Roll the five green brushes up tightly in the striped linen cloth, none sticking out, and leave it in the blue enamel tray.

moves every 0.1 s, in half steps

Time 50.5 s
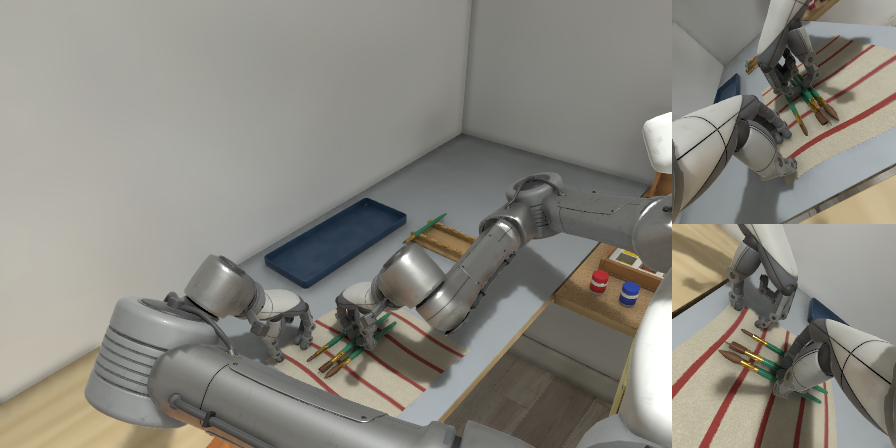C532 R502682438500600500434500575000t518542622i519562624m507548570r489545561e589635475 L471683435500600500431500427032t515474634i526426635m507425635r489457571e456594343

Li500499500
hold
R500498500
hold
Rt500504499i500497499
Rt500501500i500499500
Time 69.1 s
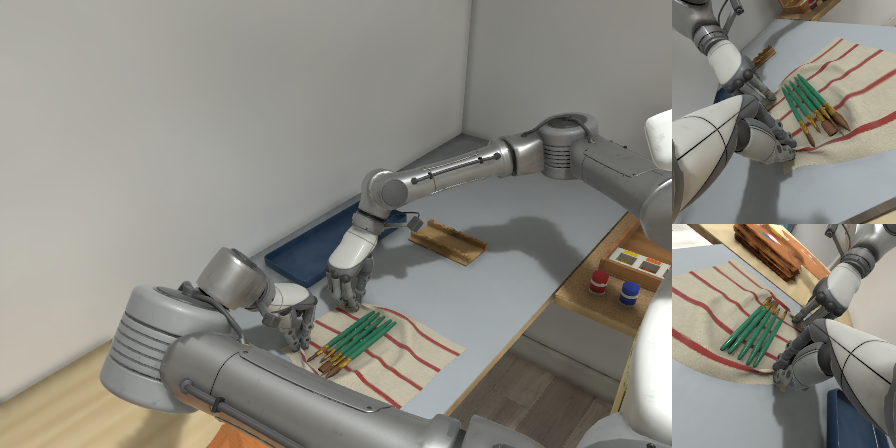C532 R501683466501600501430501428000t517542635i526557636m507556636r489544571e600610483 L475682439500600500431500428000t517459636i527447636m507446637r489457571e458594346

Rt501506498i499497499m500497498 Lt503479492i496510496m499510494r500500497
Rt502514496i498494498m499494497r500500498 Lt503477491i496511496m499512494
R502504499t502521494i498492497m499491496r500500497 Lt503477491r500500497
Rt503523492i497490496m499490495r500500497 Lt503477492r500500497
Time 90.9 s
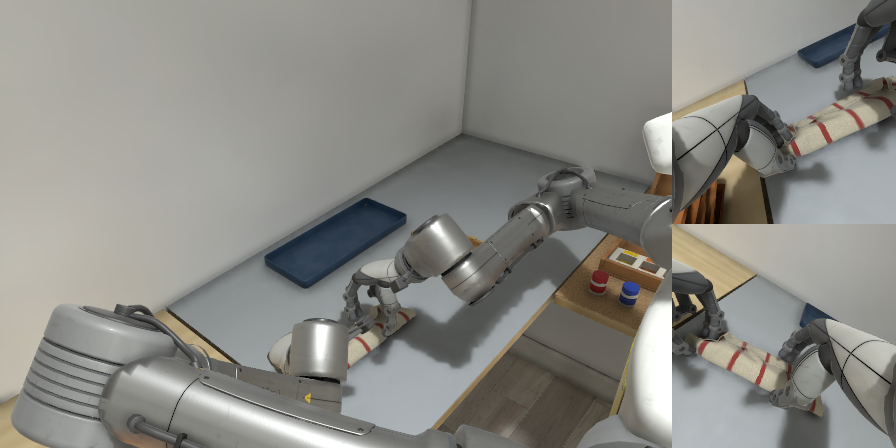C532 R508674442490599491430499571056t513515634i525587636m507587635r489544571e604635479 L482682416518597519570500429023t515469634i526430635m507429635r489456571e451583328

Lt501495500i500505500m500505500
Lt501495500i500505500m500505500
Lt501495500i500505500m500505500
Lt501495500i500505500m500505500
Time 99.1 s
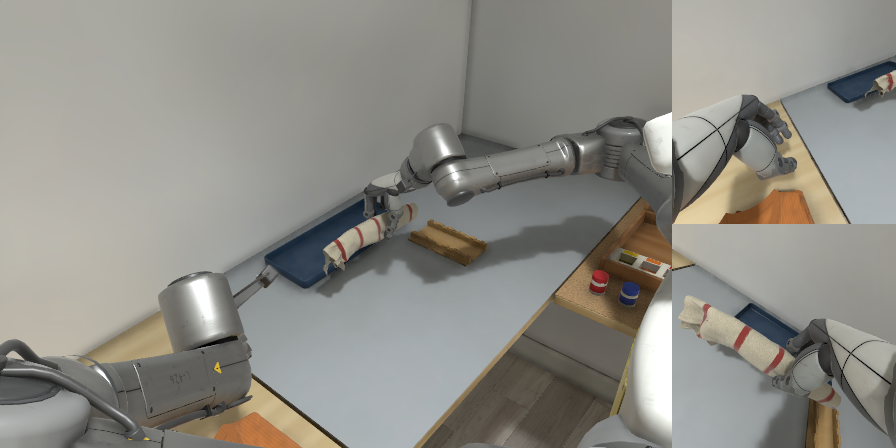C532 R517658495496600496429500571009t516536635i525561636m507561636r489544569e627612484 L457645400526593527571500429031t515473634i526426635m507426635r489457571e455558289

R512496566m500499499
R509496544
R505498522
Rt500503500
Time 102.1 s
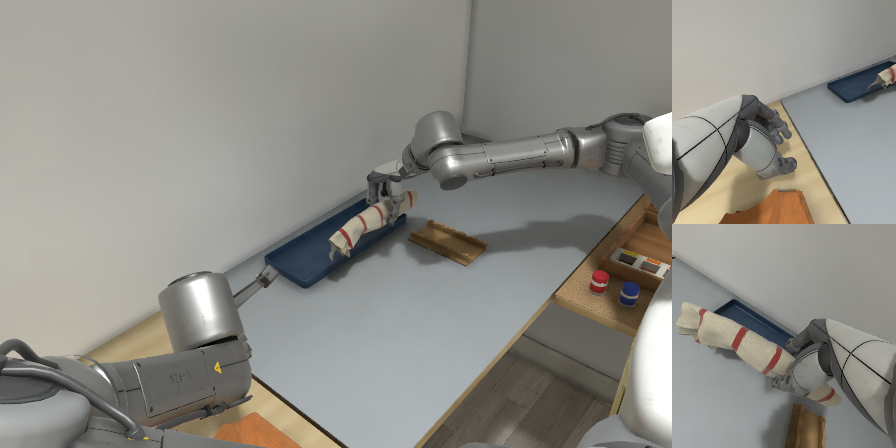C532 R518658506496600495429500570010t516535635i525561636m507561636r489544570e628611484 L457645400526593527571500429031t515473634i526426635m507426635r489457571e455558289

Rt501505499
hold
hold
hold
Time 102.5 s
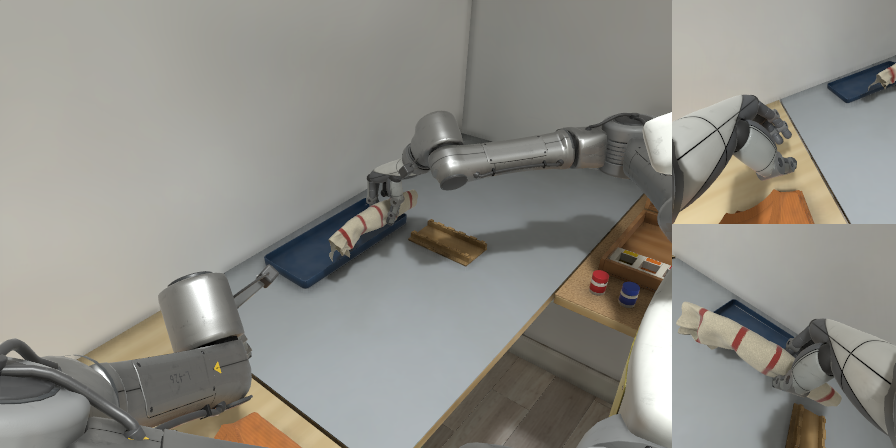C532 R518658506496600495429500570010t516535635i525561636m507561636r489544570e628611484 L457645400526593526571500429031t515473634i526426635m507426635r489457571e455558289

hold
hold
hold
hold
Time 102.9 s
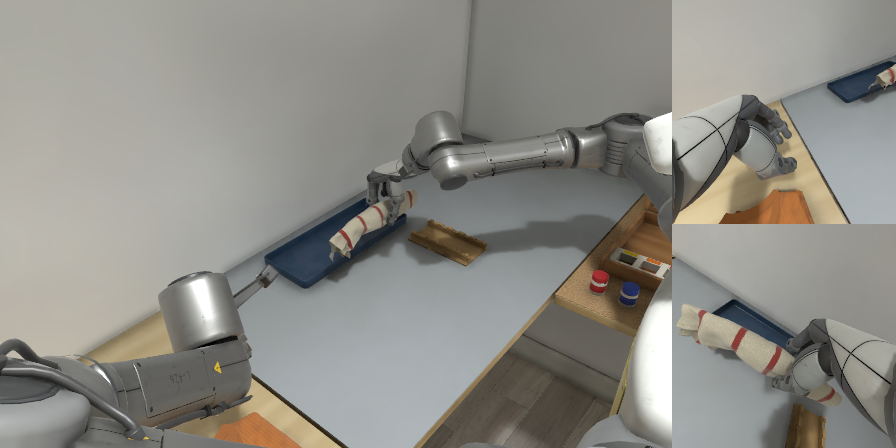C532 R518658506496600495429500570010t516535635i525561636m507561636r489544570e628611484 L457645400526593526571500429031t515473634i526426635m507426635r489457571e455558289

hold
hold
hold
hold
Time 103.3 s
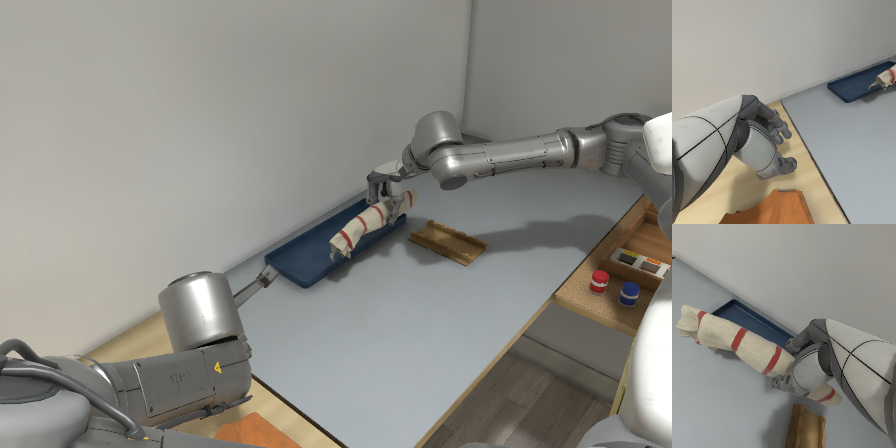C532 R518658506496600495429500570010t516535635i525561636m507561636r489544570e628611484 L457645400526593526571500429031t515473634i526426635m507426635r489457571e455558289

hold
hold
hold
hold
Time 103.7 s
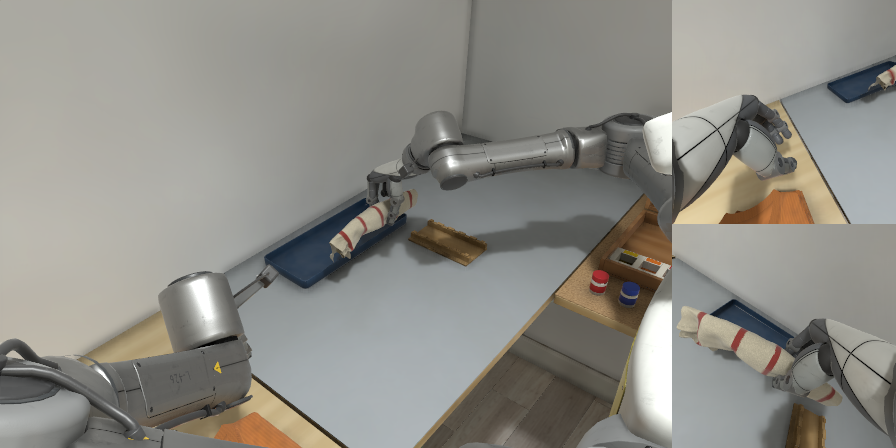C532 R518658506496600495429500570010t516535635i526561636m507561636r489544570e628611484 L457645400526593526571500429031t515473634i526426635m507426635r489457571e455558289

hold
hold
hold
hold
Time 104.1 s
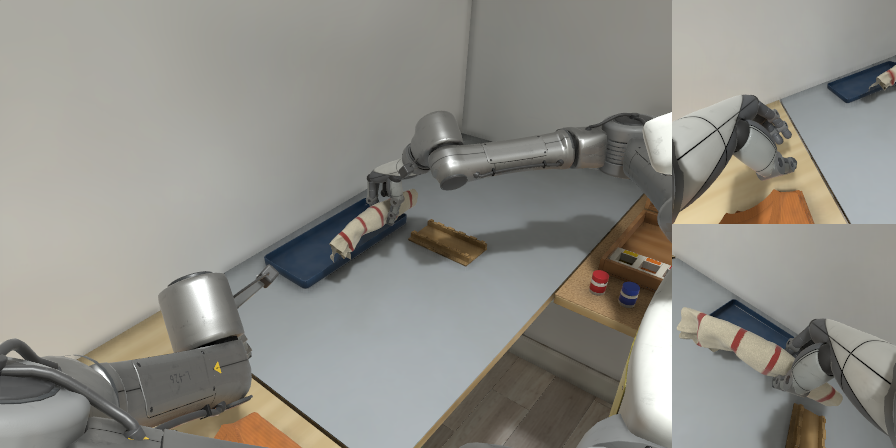C532 R518658506496600495429500570010t516535635i526561636m507561636r489544570e628611484 L457645400526593526571500429031t515473634i526426635m507426635r489457571e455558289

hold
hold
hold
hold
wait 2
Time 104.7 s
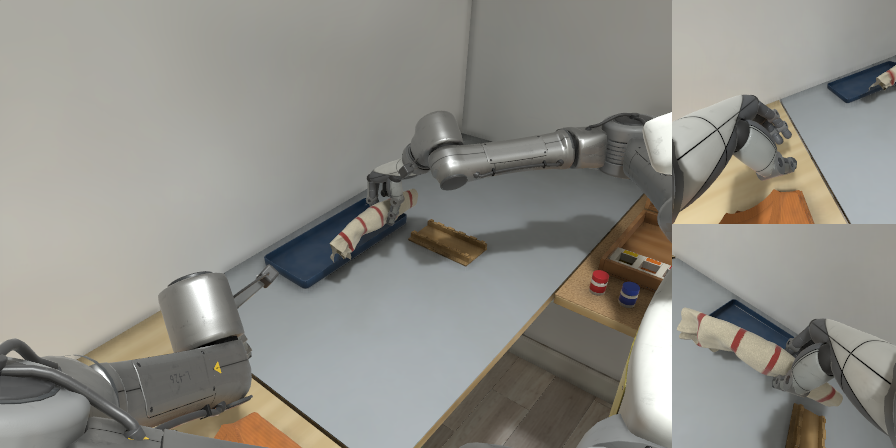C532 R518658506496600495429500570010t516535635i526561636m507561636r489544570e628611484 L457645400526593526571500429031t515473634i526426635m507426635r489457571e455558289

hold
hold
hold
hold
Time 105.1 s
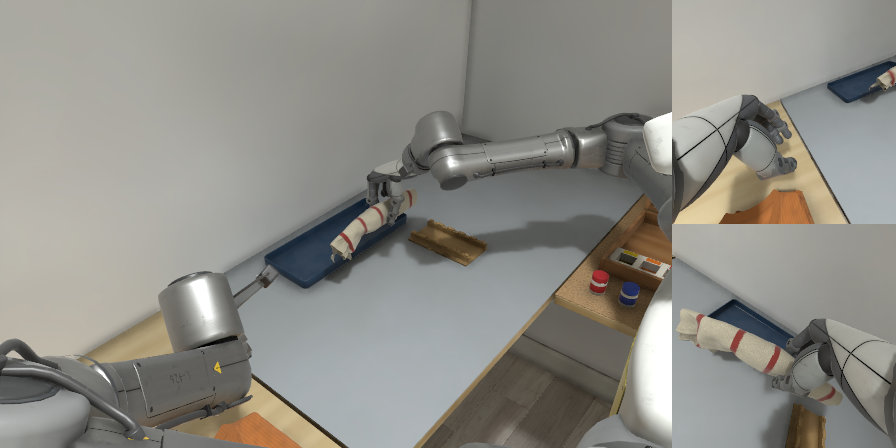C532 R518658506496600495429500570011t516535635i526561636m507561636r489544570e628611484 L457645400526593526571500429031t515473634i526426635m507426635r489457571e455558289

hold
hold
hold
hold
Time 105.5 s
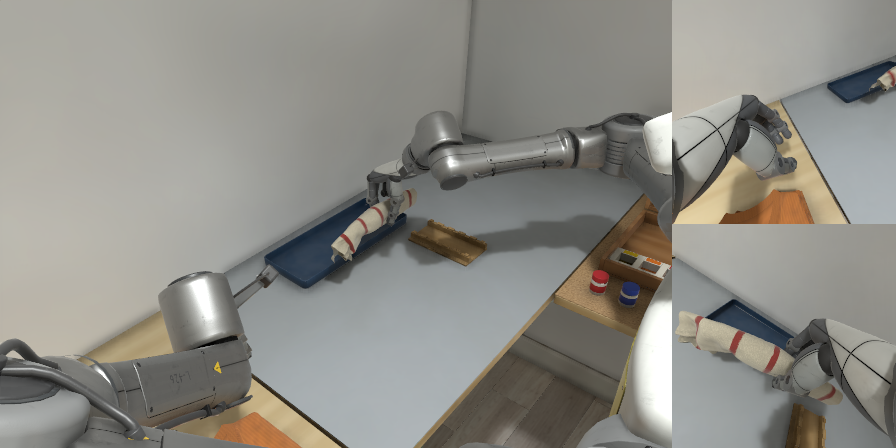C532 R518658506496600495429500570011t516534635i526561636m507561636r489544570e628611484 L457645400526593526571500429031t515473634i526426635m507426635r489457571e455558289

hold
hold
hold
hold
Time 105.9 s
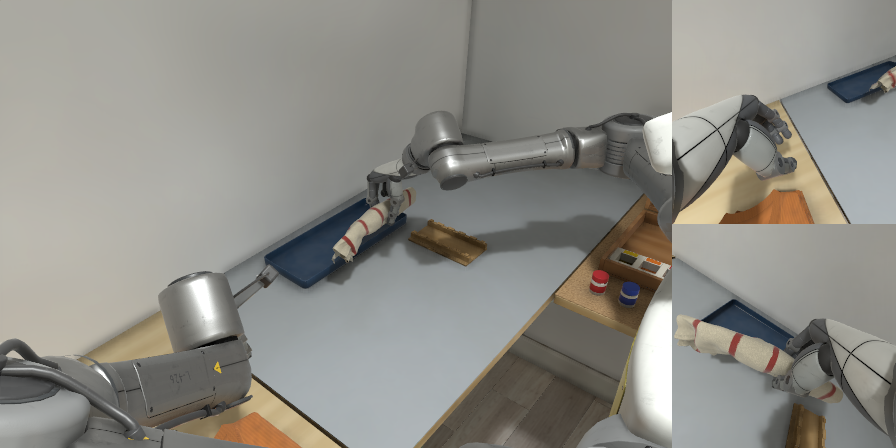C532 R518658506496600495429500570011t516534636i526561636m507562636r489544570e628611484 L457645400526593526571500429031t515473634i526426635m507426635r489457571e455558289

hold
hold
hold
hold
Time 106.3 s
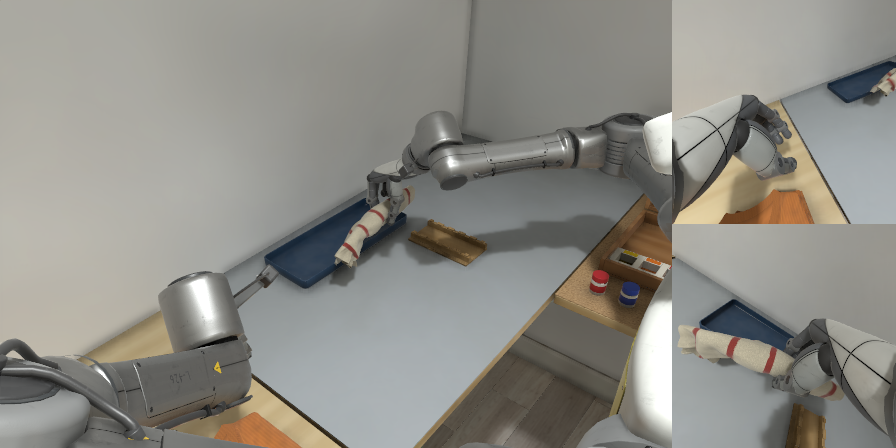C532 R518658506496600495429500570011t516534636i526561636m507561636r489544570e628611484 L457645400526593526571500429031t515473634i526426635m507426635r489457571e455558289

hold
hold
hold
R499520503501500502500
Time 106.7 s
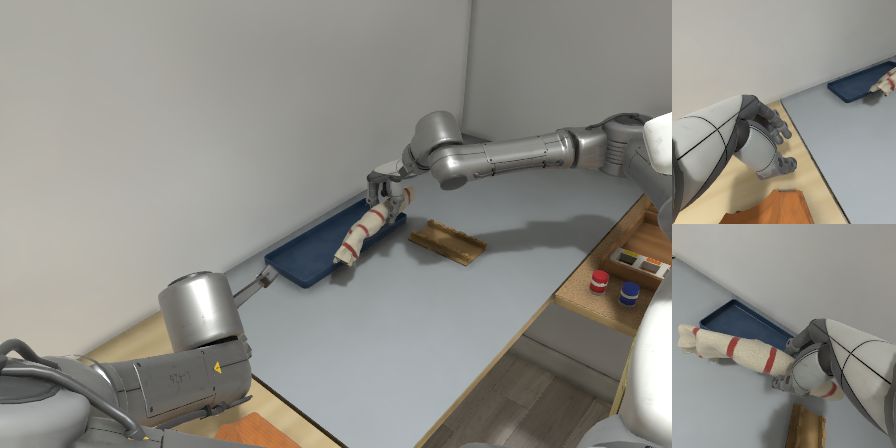C532 R518658506496600496429500570011t516534636i526561636m507561636r489544570e628611484 L457645400526593527571500429031t515473634i526426635m507426635r489457571e455558289

R496542506
R494554511
R489554515498498501500
R477544522
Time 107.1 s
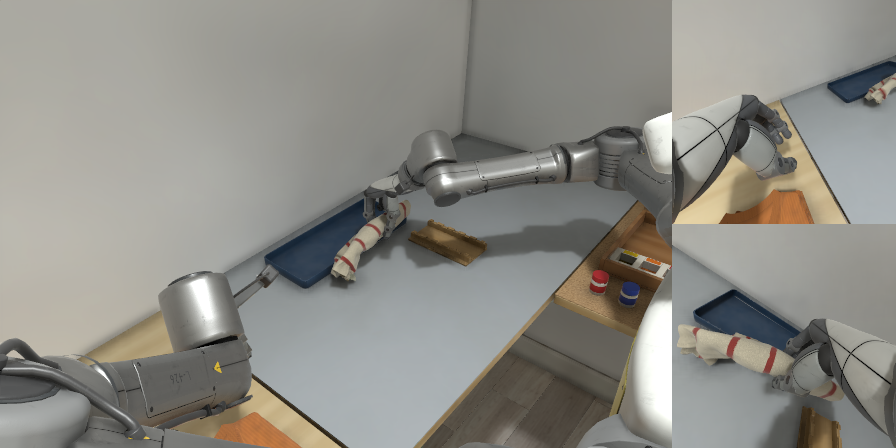C532 R516668509495600495428500570011t516534636i526561636m507561636r489544570e627617483 L457645400526593526571500429031t515473634i526426635m507426635r489457571e455558289

R465532531e456524498
R459520536503500501500e448516500
R458516539e444514499
R459520538e445518497
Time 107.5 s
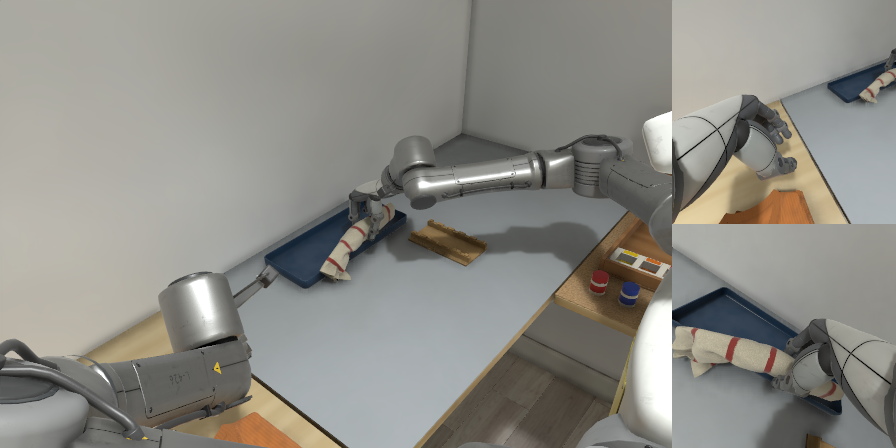C532 R507675518495600495428500569011t516534636i525561636m507562636r489544570e617621483 L457645400526593527571500429031t515473634i526426635m507426635r489457571e455558289

R462528535e444520495
R462526535
R461524536
R462510533
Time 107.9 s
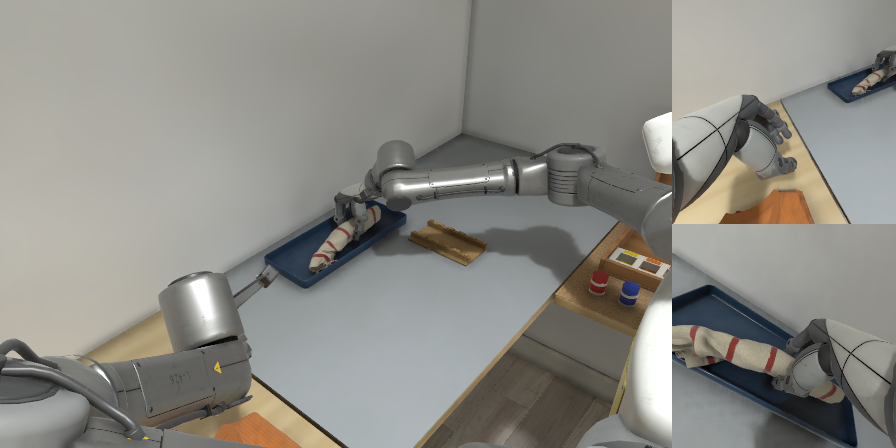C532 R499680525495600495428500569011t516534636i525561636m507562636r489544570e606624482 L457645400526593526571500429031t515473634i526426635m507426635r489457571e455558289

R470502527
R483496516
hold
hold
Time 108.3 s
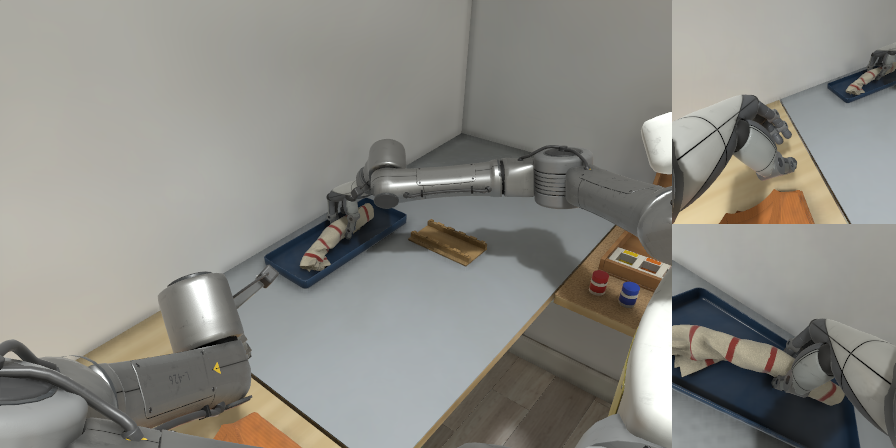C532 R495681528495600495428500569011t516534636i525561636m507562636r489544570e600625481 L457645400526593527571500429031t515473634i526426635m507426635r489457571e455558289

hold
hold
R502498499t501505499
Rt500501499i501503500m500503500r500500501
R504498498t499492499i501513500m500513500
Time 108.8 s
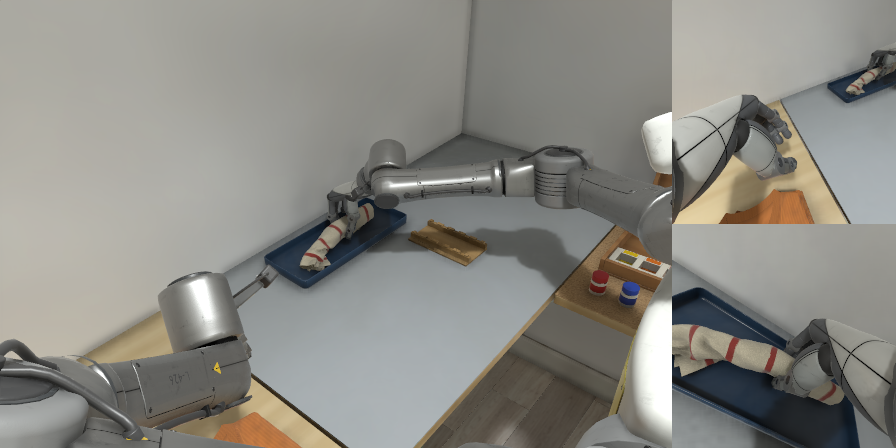C532 R495681528495600495428499569011t516534636i525561636m507562636r489544570e600625481 L457645400526593527571500429031t515473634i526426635m507426635r489457571e455558289

Rt498486499i500518500m500518499r500500501
R502498499t498486499i499517499m500516499
hold
Ri500504500
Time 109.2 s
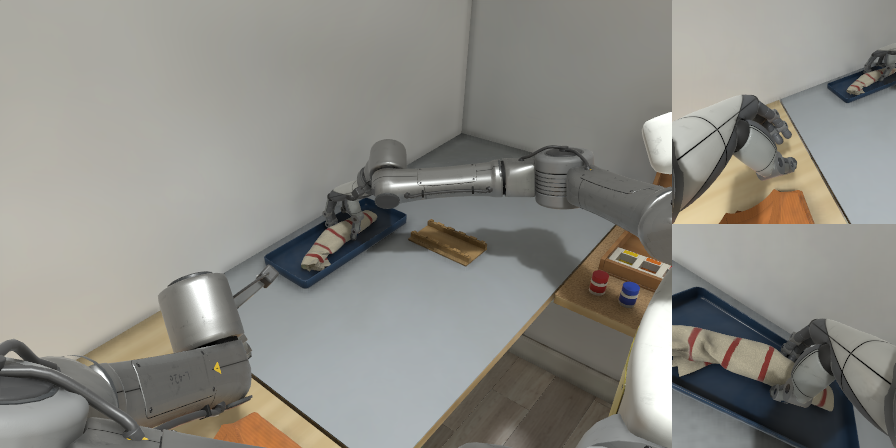C532 R496681529495600495428499569044t514520634i525580635m507581635r489544571e600625481 L457645400526593527571500429031t515473634i526426635m507426635r489457571e455558289

hold
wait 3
R501496497
R501494497
R501488497
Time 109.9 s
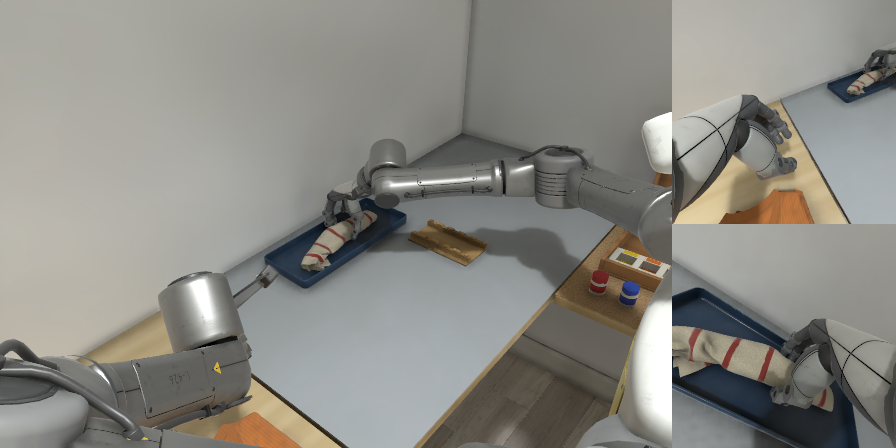C532 R496680529495600495428499569046t513519634i526582636m507581635r489544571e600625481 L457645400526593527571500429031t515473634i526426635m507426635r489457571e455558289

R501472497
R503452497
R507426495
R513408488
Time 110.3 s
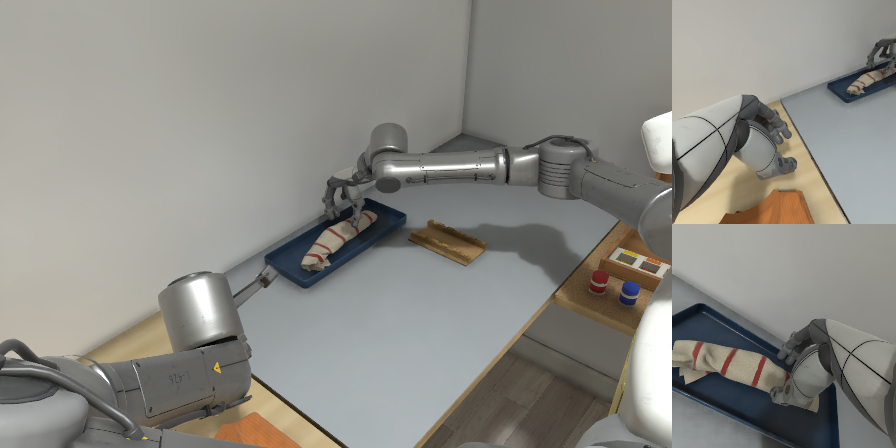C532 R496669528495600496428499569046t513519634i526582636m507581635r489544571e602620482 L457645400526593526571500429031t515473634i526426635m507426635r489457571e455558289

R530406473e531450513
R546414455
R558424446
R558432446
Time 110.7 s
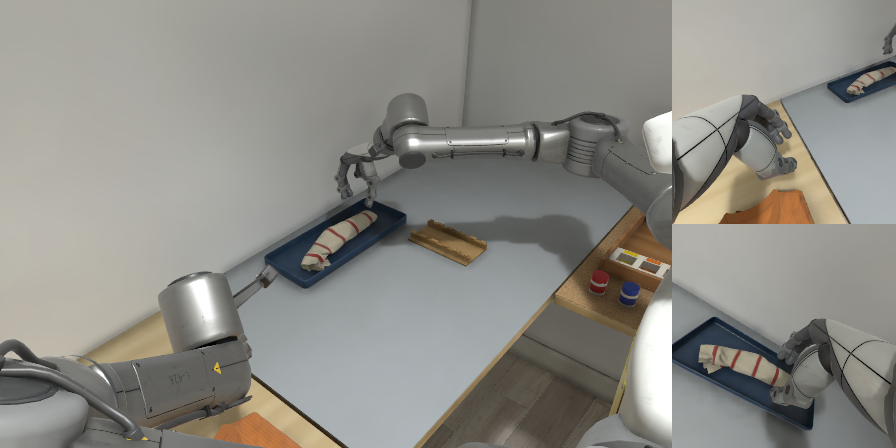C532 R506652519494600496428498569046t513519634i526582636m507581635r489544571e613611485 L457645400526593527571500429031t515473634i526426635m507426635r489457571e455558289

R547444457
R533460469
R517478482
hold
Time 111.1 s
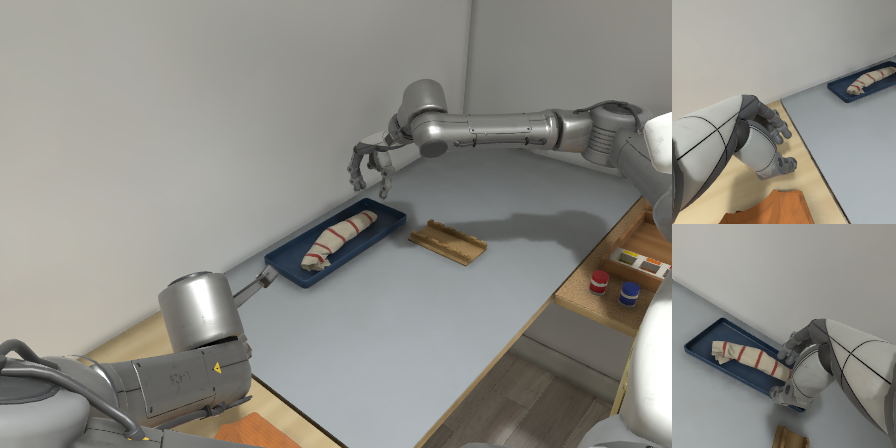C532 R511645514494600496428499569046t513519634i526582636m507581635r489544571e621606485 L457645400526593527571500429031t515473634i526426635m507426635r489457571e455558289

hold
R501498497
hold
hold
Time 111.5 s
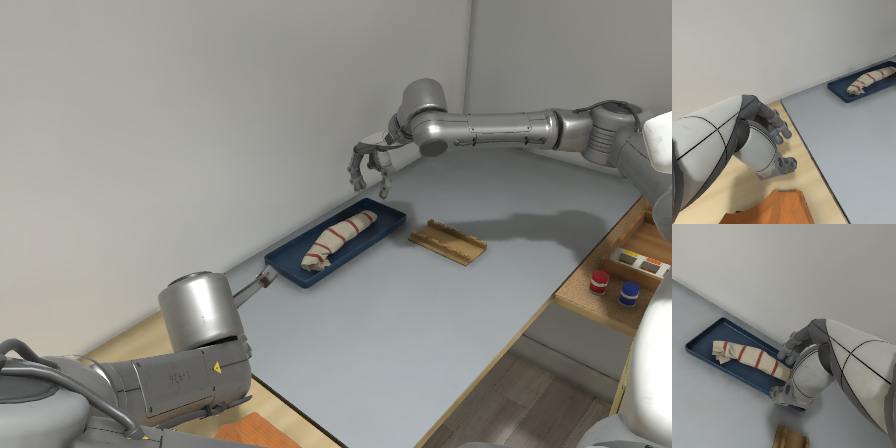C532 R512645514495600495428499569046t513519634i526582636m507581635r489544571e621606485 L457645400526593526571500429031t515473634i526426635m507426635r489457571e455558289

hold
hold
hold
hold
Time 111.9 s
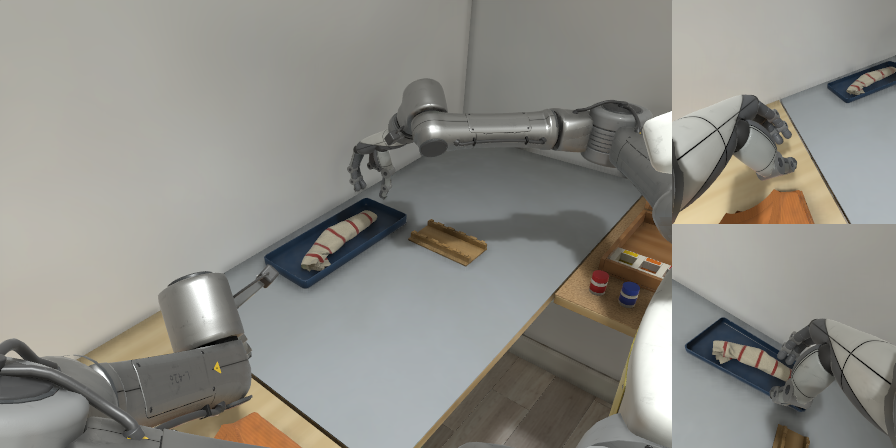C532 R512645514495600495428499569046t513519634i526582636m507581635r489544571e621606485 L457645400526593527571500429031t515473634i526426635m507426635r489457571e455558289

done
